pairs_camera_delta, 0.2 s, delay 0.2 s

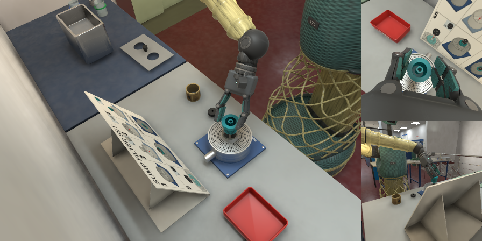R 152 -3 882, -24 93 27, -85 -34 40, 57. Camera 875, -11 -61 -79

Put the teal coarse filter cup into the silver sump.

position x=+4 y=+21 z=+28 grip=-10
